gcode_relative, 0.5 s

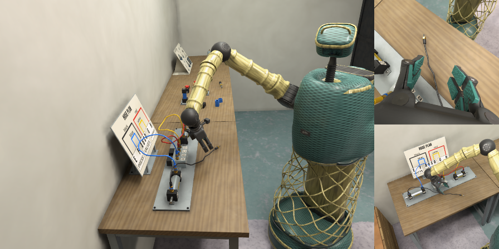R 703 -250 1007, -44 -13 -89, 20 95 -24, 67. Base. Camera 1415 792 1793, -45 -76 -46, -84 54 -8

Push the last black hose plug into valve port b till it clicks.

G91 G1 X-80.4 Y-69.3 Z-23.6 A12.9 B14.2 C15.1 S67.0
